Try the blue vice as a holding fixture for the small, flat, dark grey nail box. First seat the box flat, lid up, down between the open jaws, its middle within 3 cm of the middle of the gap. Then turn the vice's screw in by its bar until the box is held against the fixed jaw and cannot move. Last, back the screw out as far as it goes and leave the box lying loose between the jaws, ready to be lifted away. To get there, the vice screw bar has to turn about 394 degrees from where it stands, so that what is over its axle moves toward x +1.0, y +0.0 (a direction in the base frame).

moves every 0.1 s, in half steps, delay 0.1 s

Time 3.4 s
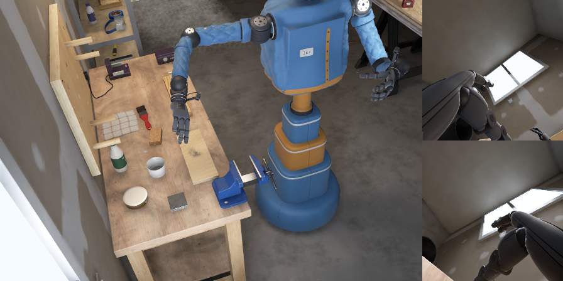C543 R440778558471583452532461414096t517487622i529606623m506607625r487540567e454738677 L635762596401497483483501599096t517513622i529394624m506393625r482393621e684809693

R473468507510494517500
R479474508508494514500
R486480508504496509500
R492484506502498506500
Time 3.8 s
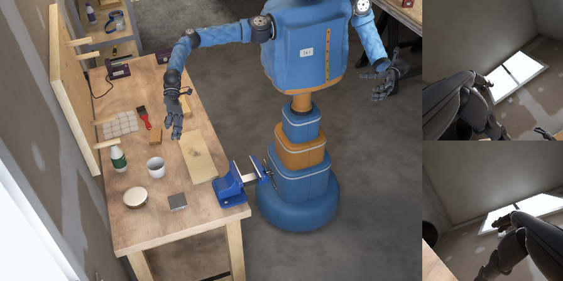C543 R434772559464582457540472413096t517487622i529606623m506607625r487540567e455738676 L636762596401497483483501599096t517513622i529394624m506393625r482393621e684809693

R496490505501498504500
hold
hold
hold
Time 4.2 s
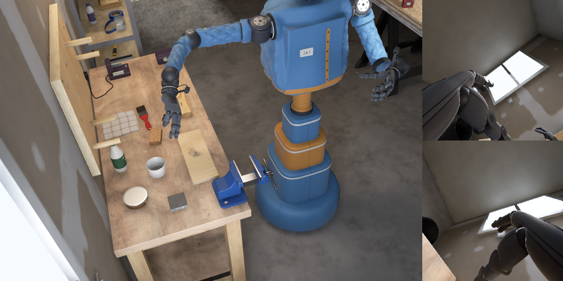C543 R433771560462582457542473413096t517487622i529606623m506607625r487540567e455738676 L636762596401497483483501599096t517513622i529394624m506393625r482393621e684809693

hold
Re499508496
R505492506
hold
hold
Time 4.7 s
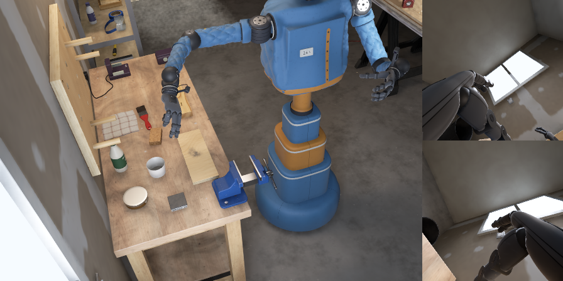C543 R433770560462582457542473413096t517487622i529606623m506607625r487540567e455739676 L635762596401497483483501599096t517513622i529394624m506393625r482393621e684809693

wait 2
R501500504 L501500504
R501508504e502508496 L501508504e502508499
R502514503e502516496 L502516503e506518498
R502522503e502524496 L502524503e508526497
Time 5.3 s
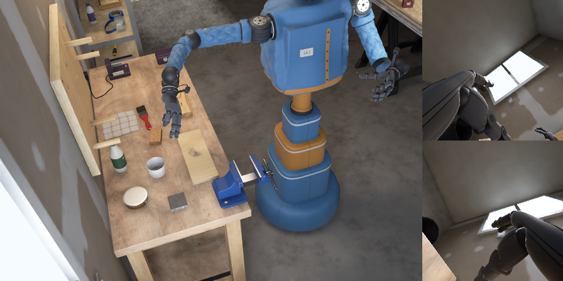C543 R433771560462582457542473413096t517487622i529606623m506607625r487540567e455740676 L635763596401497483483501599096t517513622i529394624m506393625r482393621e684810693

R502528503e502530496 L501530502e505532496
R502536503e502534496 L501536502e503538498
R501542502500500500500e502536496 L502544503e504542499
R501548504e502540496 L502550503e504544502
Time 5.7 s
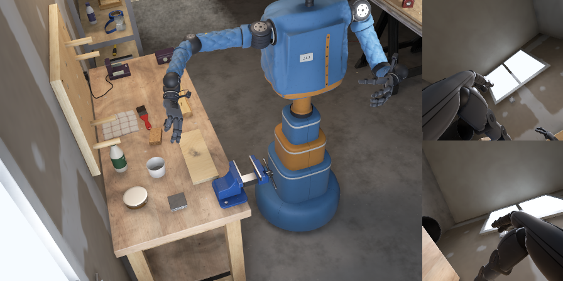C543 R433778560462582457542473413096t517487622i529606623m506607625r487540567e455746676 L635770596401497483483501599096t517513622i529394624m506393625r482393621e685817693

R501544504e500540497 L502548503e504544502
R502540503e502538496 L502542503e503542500
R502540503e502538496 L501540504e502542499
R502538503e502538496 L501540504e503542498
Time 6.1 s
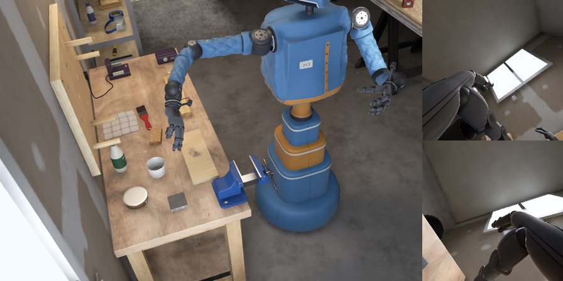C543 R433789560462582457542474413096t517487622i529606623m506607625r487540567e455754676 L636781596401497483483501599096t517513622i529394624m506393625r482393621e686827693

R502538503e502540496 L501540502e505542496
R502536503e501540494 L503536500e504540495
R501536502e501538494 L502538503e503540498
R501536502e502536496 L502538503e503540498
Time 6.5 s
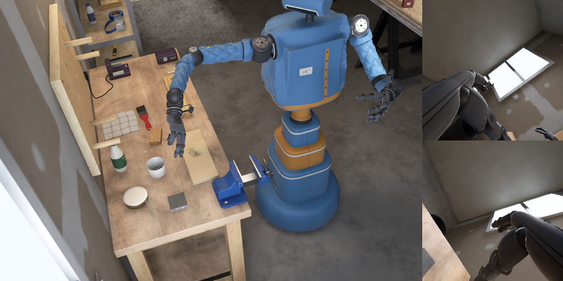C543 R433799560462582457542474413096t517487622i529606623m506607625r487540567e455762676 L635790596401497483483501599096t517513622i529394624m506393625r482393621e687836693

R502534503e502538496 L502536503e504540495
R502534503e502538496 L502534503e504540495
R502534503e502538496 L502536503e504540495
R502538503e502538496 L501540502e503542498
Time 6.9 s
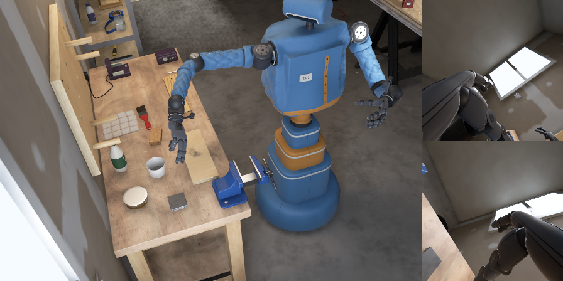C543 R433807560462582457542474413096t517487622i529606623m506607625r487540567e455770676 L636799596401497483483501599096t517513622i529394624m506393625r482393621e688845693

R502538503e502538496 L500540503e503542498
R501536502e502536496 L501536504e504542495
R500536503e504538495 L502538503e504542495
R501536504e502540496 L502538503e504542495
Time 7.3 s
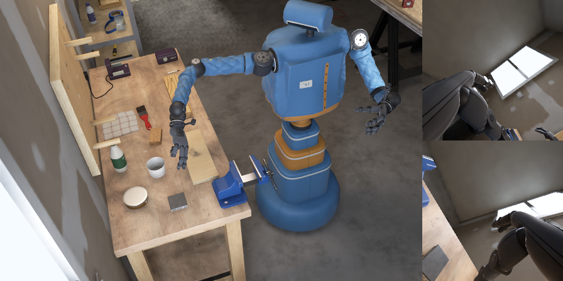C543 R433817560462582457542474413096t517487622i529606623m506607625r487540567e456780675 L636809596401497483483501599096t517513622i529394624m506393625r482393621e689857692

R502538503e502538496 L501538502e505542496
R502536503e502538493 L501536502e505540494
R502536503e502538493 L502538503e505542496
R501536502e504538495 L501538504e505542496
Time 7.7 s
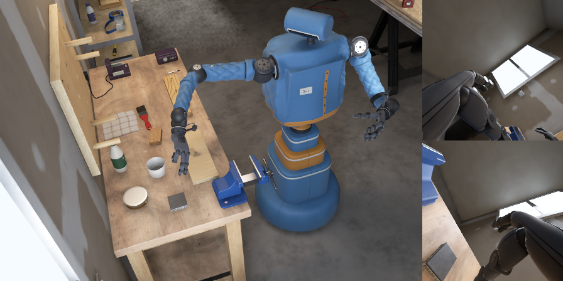C543 R433826560462582457542474413096t517487622i529606623m506607625r487540567e456788675 L636818596401497483483501599096t517513622i529394624m506393625r482393621e690866692

R500538503e502538493 L502538503e505542496
R502536503e504538495 L501536502e505542494
R502536503e504540495 L501536502e505542494
R502534503e504540495 L501538504e506542495
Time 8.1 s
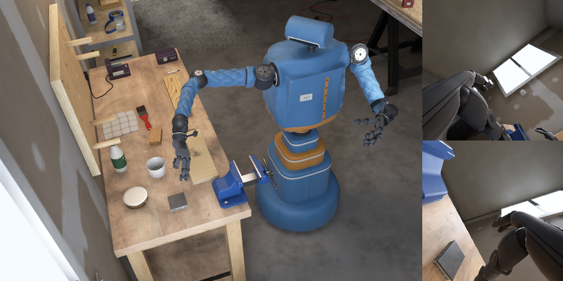C543 R433835560462582457542474413096t517487622i529606623m506607625r487540567e457796675 L636827596401497483483501599096t517513622i529394624m506393625r482393621e692875691

R501536504e504538495 L501538504e506542495
R501536504e504540495 L501536504e505542494
R501534502e504540495 L501536502e507542492
R501532502e504540495 L502534503e508542491
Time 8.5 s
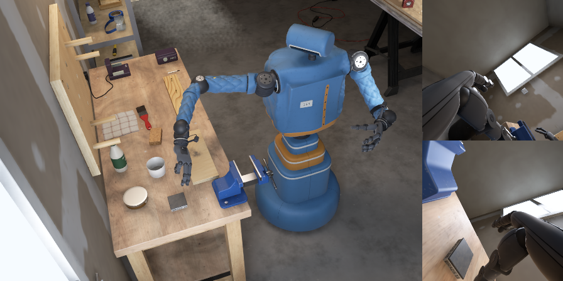C543 R433844560462582457542473413096t517487622i529606623m506607625r487540567e458805675 L636836596401497483483501599096t517513622i529394624m506393625r482393621e693885690

R501526504e505540496 L501528504e509540488
R501518504e503534498 L501518504e509532488
R501510504e502522496 L501510504e507518492
Re500510497 Le504504499
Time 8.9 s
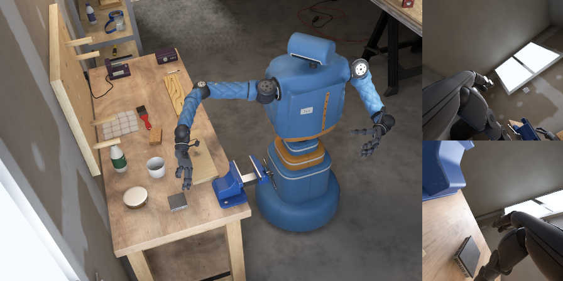C543 R433850560462582457542474413096t517487622i529606623m506607625r487540567e458812675 L636841596401497483483501599096t517513622i529394624m506393625r482393621e695892689

hold
hold
hold
L501500502
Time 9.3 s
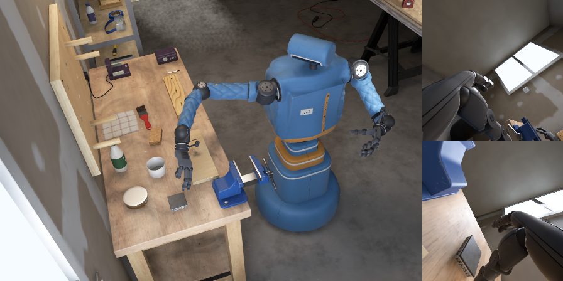C543 R433850560462582457542473413096t517487622i529606623m506607625r487540567e458812675 L636842596401497483483502599096t517513622i529394624m506393625r482393621e695891689

hold
R495504494508502497500
R487514480517506492500
R483524468523508488500
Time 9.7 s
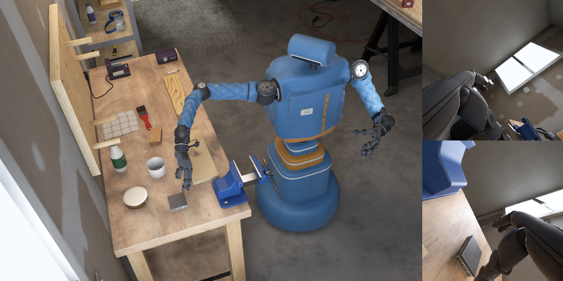C543 R432850560463583459541475412096t517487622i529606623m506607625r487540567e458812674 L636842596401497483483502599096t517513622i529394624m506393625r482393621e695891689

R480526463528510487500
R478526464528512487500
R479526465528512487500
R483528473522508489500
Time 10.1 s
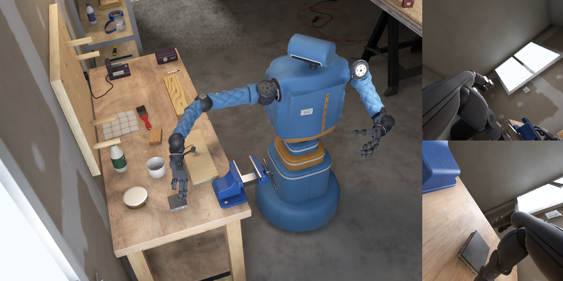C543 R427858551470594482531491405096t517487622i529606623m506607625r487540567e462821649 L636842596401497483483501599096t517513622i529394624m506393625r482393621e695891689

R490532483517506492500
R495528494
R500526497503502500500
R500526503 L501496504
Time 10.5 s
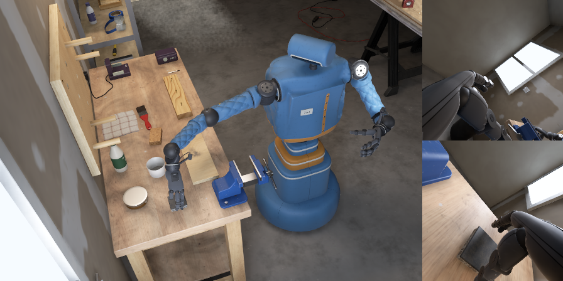C543 R426864548475597492528499404096t517487622i529606623m506607625r487540567e467825639 L636842596401497483483501599096t517513622i529394624m506393625r482393621e695891689

R501528502
R502518503
hold
hold
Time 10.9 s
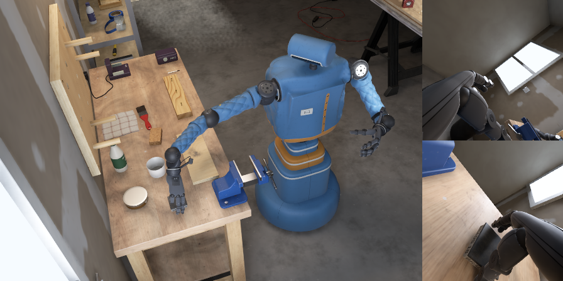C543 R425871548475597493527500404096t517487622i529606623m506607625r487540567e467826639 L636842596401497483483501599096t517513622i529394624m506393625r482393621e695891689

hold
hold
Rt500504501i500497501m500496500
Rt500509502i499491501m500491500
Rt500510501i499489501m500488500
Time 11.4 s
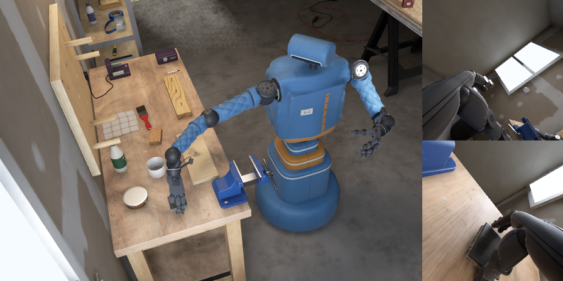C543 R425870548475597493527500404096t517489623i529604624m506605625r487540567e467826639 L636842596401497483483501599096t517513622i529394624m506393625r482393621e695891689

Rt500512501i499488500m500488500
Rt500512500i499489500m500488500
Rt500501500i500501500m500501500
Rt500508501i500498501m500497500r500500498
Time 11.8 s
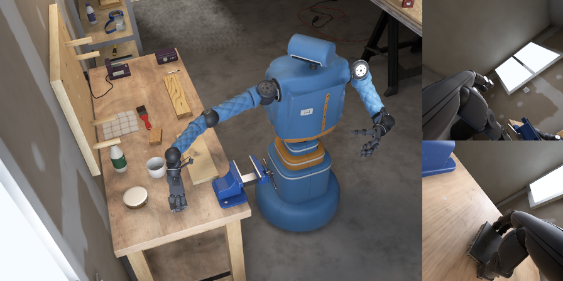C543 R425870548475597493527500404074t517501623i528591625m506592625r487540567e467826639 L635842596401497483483501599096t517513622i529394624m506393625r482393621e695891689

Rt500515501i500495501m500494500r500500497
Rt500516500i499492500m500492499
Rm500492499r500500497
Rt501514500i499492500r500500497
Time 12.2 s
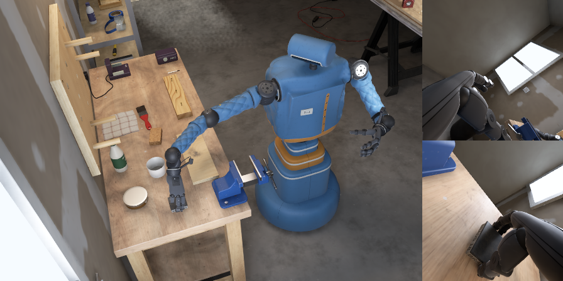C543 R425870548475597493527500404071t517503624i528591625m506592624r487540563e467826639 L635842596401497483483501599096t517513622i529394624m506393625r482393621e695891689

Rr500500497
Rr500500497
R504488505
R510464513r500501497
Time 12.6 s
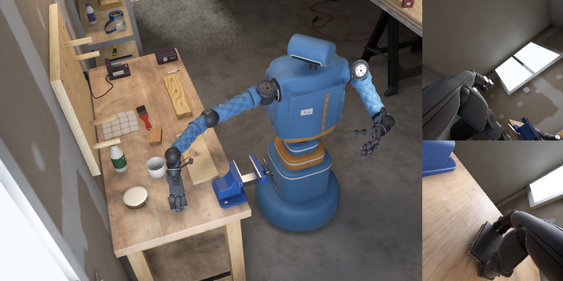C543 R425870548475597493527500404071t517503624i528591625m506592624r487540560e467826639 L635842596401497483483501599096t517513622i529394624m506393625r482393621e695891689

R517436520
R525420527
R531420532r500501499
R541428545
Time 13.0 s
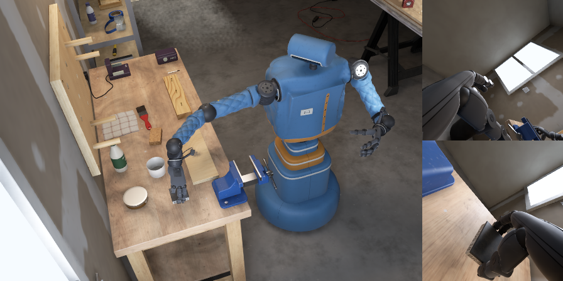C543 R430855553475596493527500404071t517503624i528591625m506591624r487541558e463821648 L636842596401497483483501599096t517513622i529394624m506393625r482393621e695891689

R553444558
R567468570e481464592
R576486578e487464597
R579496583
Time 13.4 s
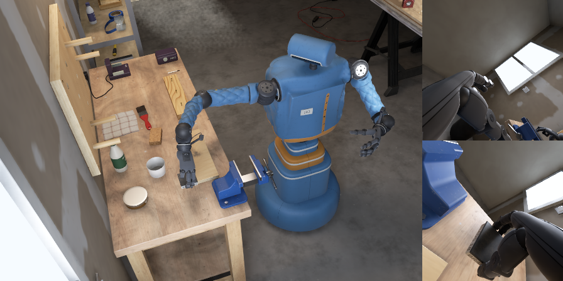C543 R444848567474596492527500404071t517503624i528591625m506591624r487542557e459812668 L635842596401497483483501599096t517513622i529394624m506393625r482393621e695891689

R580502585
R581502582
R581500582
R581498582
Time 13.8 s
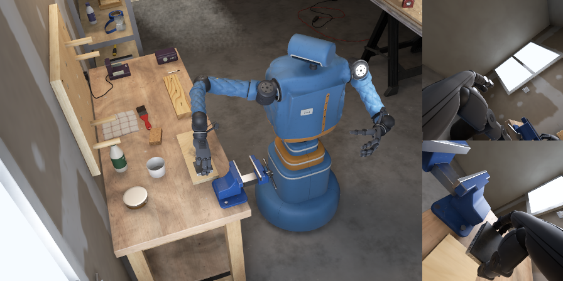C543 R459849582474596492527500404071t517503624i528591625m506591624r487542557e460806683 L635842596401497483483501599096t517513622i529394624m506393625r482393621e695891689

R581500579
R584502567502498499500
R589506553e511492532
R592508536e504496509
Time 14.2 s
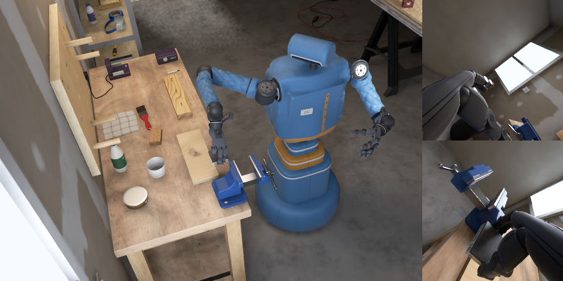C543 R479850599474596493528500404071t517503624i528591625m506591624r487542557e464801700 L636842596401497483483501599096t517513622i529394624m506393625r482393621e695891689

R591510522
R580510503
R564508485
R540506473
